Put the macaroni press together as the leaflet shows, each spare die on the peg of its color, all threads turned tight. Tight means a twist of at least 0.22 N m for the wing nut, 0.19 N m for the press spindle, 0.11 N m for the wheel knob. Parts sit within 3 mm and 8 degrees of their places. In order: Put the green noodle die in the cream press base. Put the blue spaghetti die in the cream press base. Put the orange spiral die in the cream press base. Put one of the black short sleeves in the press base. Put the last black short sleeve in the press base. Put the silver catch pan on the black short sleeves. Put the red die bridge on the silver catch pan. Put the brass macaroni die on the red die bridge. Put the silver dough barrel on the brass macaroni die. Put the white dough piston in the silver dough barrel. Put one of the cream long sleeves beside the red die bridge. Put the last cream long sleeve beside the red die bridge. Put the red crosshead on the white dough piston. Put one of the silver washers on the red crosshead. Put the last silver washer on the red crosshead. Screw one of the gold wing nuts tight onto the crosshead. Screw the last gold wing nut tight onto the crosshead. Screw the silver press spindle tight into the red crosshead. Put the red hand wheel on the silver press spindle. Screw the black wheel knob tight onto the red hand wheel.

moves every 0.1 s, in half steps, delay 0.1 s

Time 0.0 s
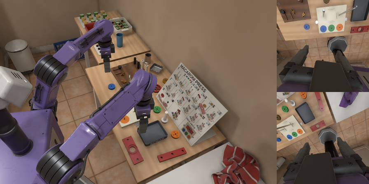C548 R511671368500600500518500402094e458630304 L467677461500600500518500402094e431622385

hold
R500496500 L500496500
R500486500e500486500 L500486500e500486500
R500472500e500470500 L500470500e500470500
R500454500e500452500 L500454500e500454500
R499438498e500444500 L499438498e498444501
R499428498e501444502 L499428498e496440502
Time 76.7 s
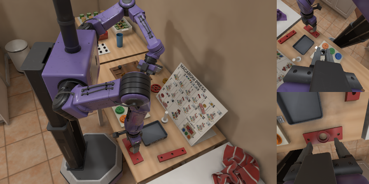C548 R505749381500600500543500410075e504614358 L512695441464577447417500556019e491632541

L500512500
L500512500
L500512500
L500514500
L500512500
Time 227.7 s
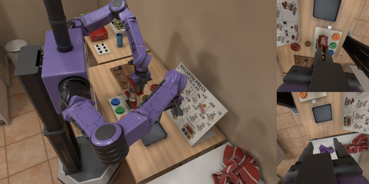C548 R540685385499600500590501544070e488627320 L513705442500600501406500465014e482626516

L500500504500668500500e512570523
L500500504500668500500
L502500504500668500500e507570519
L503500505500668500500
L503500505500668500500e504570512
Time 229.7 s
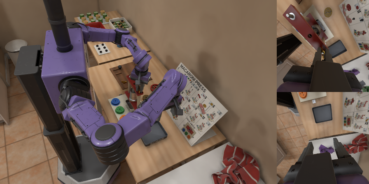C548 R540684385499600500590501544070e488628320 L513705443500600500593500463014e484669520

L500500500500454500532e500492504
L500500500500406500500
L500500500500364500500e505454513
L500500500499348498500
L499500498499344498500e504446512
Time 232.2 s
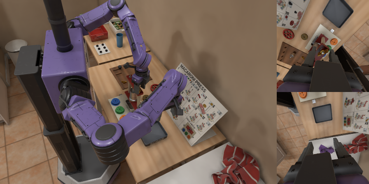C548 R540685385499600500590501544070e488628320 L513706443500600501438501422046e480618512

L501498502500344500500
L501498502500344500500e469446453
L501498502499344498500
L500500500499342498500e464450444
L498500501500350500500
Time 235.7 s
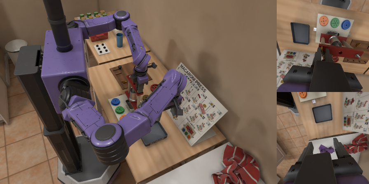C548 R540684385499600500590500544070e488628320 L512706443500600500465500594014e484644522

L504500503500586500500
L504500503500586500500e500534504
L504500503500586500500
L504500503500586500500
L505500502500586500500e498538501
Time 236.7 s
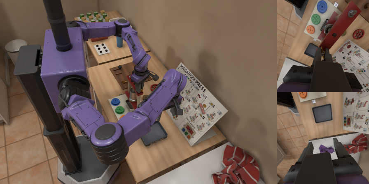C548 R540684385500600500590500544070e488627320 L512706443500600500570500571014e484657522

L504500500500588500500
L504500500500586500500e497532495
L504500500500588500500
L504500498498586501500
L504500498498584501500e495536491
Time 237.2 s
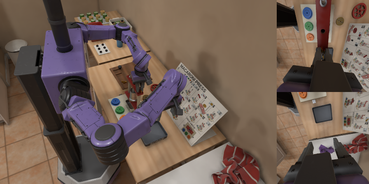C548 R540684385499600500590500544070e488628320 L512706443500600500598500522014e484663521

L502500499500570500500
L502500499500554500500
L502500499500542500500
L502500499500534500500
L502500499500532500500
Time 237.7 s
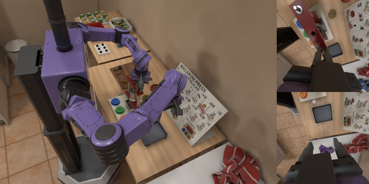C548 R540684385499600500590501544070e488628320 L512706443500600500598500481014e484668520

L502500499500530500500
L502500499500524500500
hold
hold
hold
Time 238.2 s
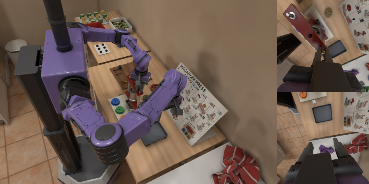C548 R540684385499600500590501544070e488628320 L513706443500600500593500463014e483669520

hold
L500500500500500500500
hold
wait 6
L500500500500500500532
hold
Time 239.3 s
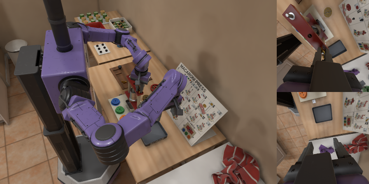C548 R540685385499600500590501544070e488628320 L513706443500600500593500463014e483669520

hold
hold
hold
hold
hold
L500496500
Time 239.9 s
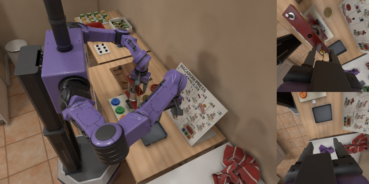C548 R540685385499600500590501544070e488628320 L513706443500600500593500463046e483669520

L501474502
L500452504498492501500
L501450520500464500500
L499466537500430500500e493448539
L498486557500396500500e482454557
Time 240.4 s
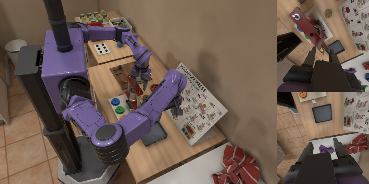C548 R540685385499600500590501544070e488628320 L513700444500600500596500470046e484665521

L497498569498374501500e472458568
L498502575498362501500e467456571
L496504576500358500500e462454571
L496506576501356502500e461456565
L496506576501356502500e458458562
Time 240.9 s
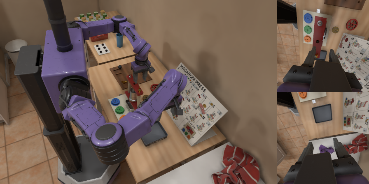C548 R540685385499600500590501544070e488628320 L512699457500600499586500551046e479656533

L496508576500356500500e457460556
L496508576500356500500e451460559
L492512576500356500500e451462552
L488516573500356500500e450470551
L483522572501356502500e450476546
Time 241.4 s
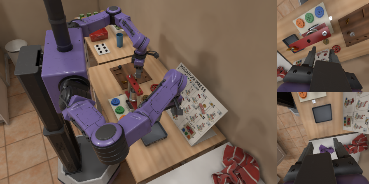C548 R540685385499600500590501544070e488628320 L511701472501600500507500600046e471648544

L479524569501358502500
L475530569501356502500
L469534567500356500500e442484541
L467538567500356500500e441490539
L463542564500356500500e438500541
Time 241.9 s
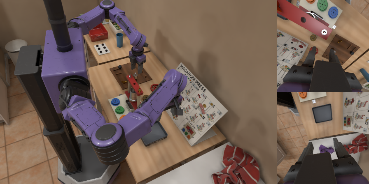C548 R540685385499600500590501544070e488628320 L507707485500600500423500563046e460643553

L458546562500356500500e440504536
L455550561500356500500e437506535
L452554560500356500500e434510534
L452554560500356500500e434512529
L451556559500356500500e433514528
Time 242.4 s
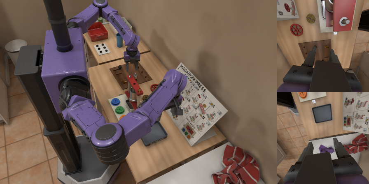C548 R540685385499600500590501544070e488628320 L499716497501600500404501473046e448644560

L451558559500358500500e429518528
L451568557498358501500e434524520
L452584556498364501500e438532519
L458606546499386503500e462538513
L471622535501414502500
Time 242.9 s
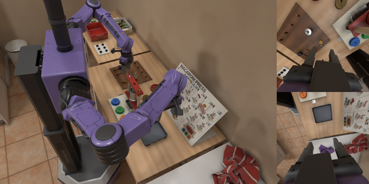C548 R540685385499600500590501544070e488628320 L491727507500600500457500410046e435648565

L482620523501448502500
L492604511
L496570505
hold
hold
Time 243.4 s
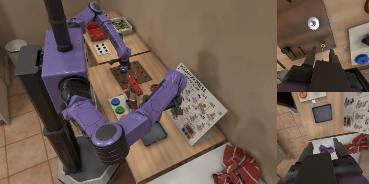C548 R541685385499600500590501544070e488628320 L487749512499600500494500400046e436654565

hold
hold
hold
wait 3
L501520497499506498500
L501536497501512497500
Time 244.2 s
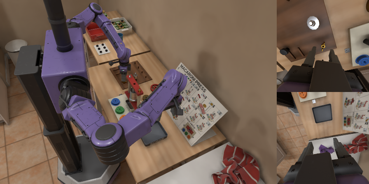C548 R540685385499600500590501544070e488628320 L487750512499600500494500400046e436655565

L500546496501514497500
L501540497
L499534498
L500528500
L500526500
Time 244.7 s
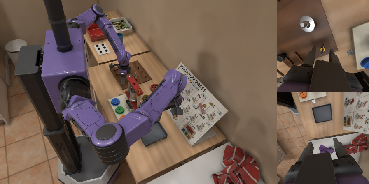C548 R540685385499600500590501544070e488628320 L487757512501600500488500401046e439657564

L501524502
L500518500
hold
hold
L500500500
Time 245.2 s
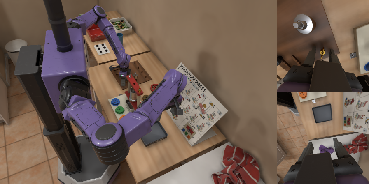C548 R540685385499600500590501544070e488628320 L487761512501600500488500401046e441658563

L500500500500500500460
L500500500500500500460
L500500500500500500460
L500500500500500500485
hold
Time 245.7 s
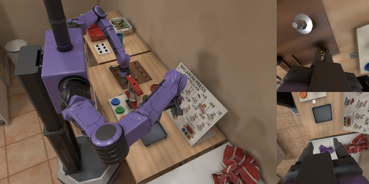C548 R540685385499600500590501544070e488628320 L487761512501600500488500401015e441658563

hold
L501466497500498500500e483494506
L502432495500494500500
L507392478500480500500
L510372463500464500500
L515362445500448500500
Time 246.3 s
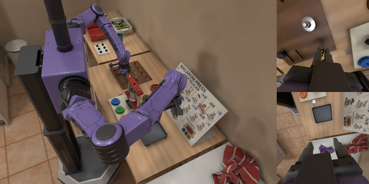C548 R540685385499600500590501544070e488628320 L488751510501600500493500400015e438656564

L517360437501436502500e529448490
L518360430499430503500
L521362426499428503500
L521364422500422500500
L522368417500418500500e563414456
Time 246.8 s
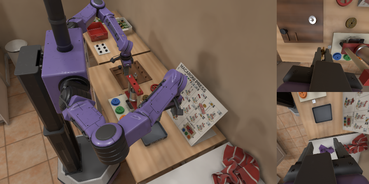C548 R540685385499600500590501544070e488628320 L491724498501600500534500406015e442646563

L523376409500410500500e566408446
L525384404500406500500e567406434
L526396401500402500500e564404424
L525414404500404500500e554398414
L521458422498424501500e542416420
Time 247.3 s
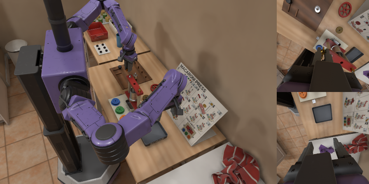C548 R540685385499600500590501544070e488628320 L495703483500600502577501437015e455628553

L515504445498446501500e531438434
L508524471
L503522489499486498500
hold
hold
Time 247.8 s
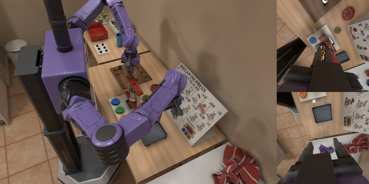C548 R540685385499600500590501544070e488628320 L498701472500600501595501469015e461616541

hold
hold
hold
hold
hold
L500502500
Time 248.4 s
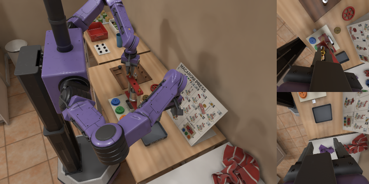C548 R540685385499600500590501544070e488628320 L498701472500600501595500469015e461616541

L500504500e500494496
L500506500e501488493
L501508502e499484489
L501508502498500501500e499484489
L499512503e499486489
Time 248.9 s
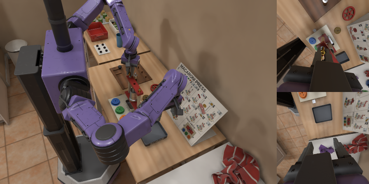C548 R540685385499600500590501544070e488628320 L498702472500600501595500469015e461615540

L498512501e500486487
L498516501e502486486
L500516500e503490485
L500516500e504496491
L500512500
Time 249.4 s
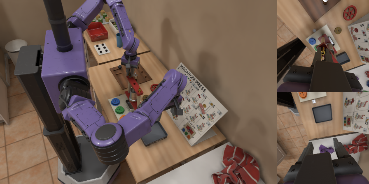C548 R540685385499600500590501544070e488628320 L498705472500600500595500469015e461612537

L500508500
hold
hold
L500504500500548500500e505520511
L502504499500594500500e509538522
L502504499500636500500e512554532
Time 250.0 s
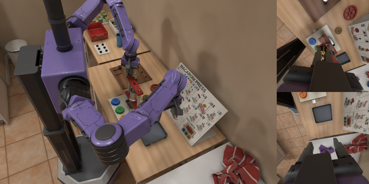C548 R540684385499600500590500544070e488628320 L498706472500600501594500467015e462612537

L500504500500652500500
L500504500500658500500e509562531
L500504500500660500500
L500504500500662500500e507564528
L500504500500662500500
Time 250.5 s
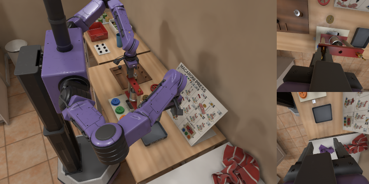C548 R540685385499600500590501544070e488628320 L498706472500600501528501404015e464622543

L500504500500662500500e507560521
L500504500500660500500
L500504500500660500500e505558518
L500504500500660500500
L500504500500662500500e505560513
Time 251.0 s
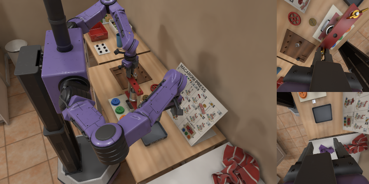C548 R540685385499600500590501544070e488628320 L498706472501600500430500428015e465632547

L500504500500662500500
L500504500500662500500e503558510
L501504502500660500500
L501504502500660500500e501554506
L501504502500660500500
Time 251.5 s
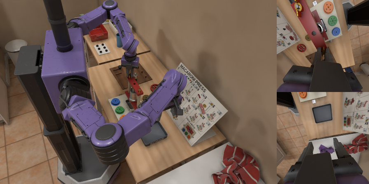C548 R540685385499600500590501544070e488628320 L498706472500600499403500526015e465642549

L501504502500662500500e502554504
L501504502500662500500
L501504502500662500500e502550499
L501504502500660500500
L501504502500660500500e502552495
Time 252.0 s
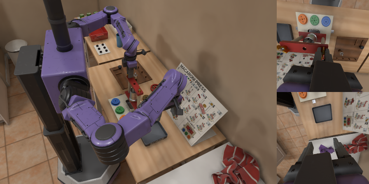C548 R540684385499600500590500544070e488628320 L498706472500600499475500597015e465651549

L501504502500660500500
L501504502500662500500e499558494
L501504502500662500500
L501504502500662500500
L503504501500660500500e500554487
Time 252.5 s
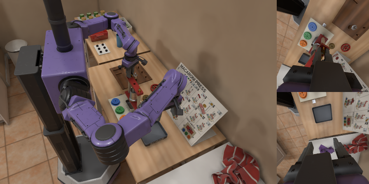C548 R540684385499600500590501544070e488628320 L498706472499600500564500577015e466660549

L503504501500660500500
L503504501500654500500
L503504501500614500500e496544488
L503504501500568500500
hold
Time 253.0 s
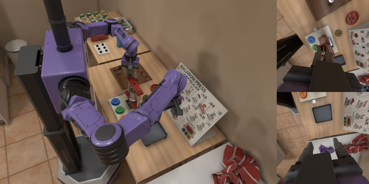C548 R540684385499600500590501544070e488628320 L498706472500600501597501476015e465669547

hold
L501504502500504500500
hold
hold
L500500500500500500500
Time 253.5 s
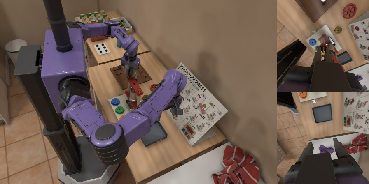C548 R540685385499600500590501544070e488628320 L498706472500600501593500464015e465671546

hold
hold
hold
L500502500500454500531
L500504500500408500500e502470508
L501504502500366500500
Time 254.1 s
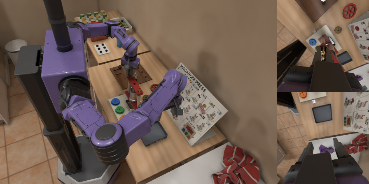C548 R540685385499600500590501544070e488628320 L498706472500600501594501466029e465671546

L501502502500348500500e500456513
L500500500500344500500
L500500500500342500500e499456512
L500500500500342500500
L500500500500342500500e499458507
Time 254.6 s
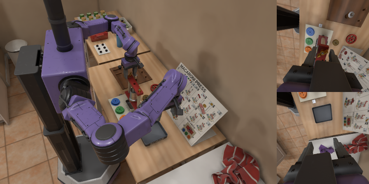C548 R540685385499600500590501544070e488628320 L498706472499600500582501557046e466662548

L500500500500342500500
L499500498500342500500e500454504
L500498500500342500500e497454504
L500498500500342500500
L500498500500342500500e498456501
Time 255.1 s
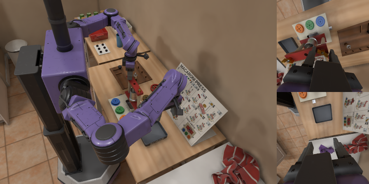C548 R540685385499600500590501544070e488628320 L498707472499600499492500600046e466653549

L500500500500342500500
L500500500500344500500e497456499
L500500500500344500500e498456496
L500500500500344500500
L500498500500342500500e500454491
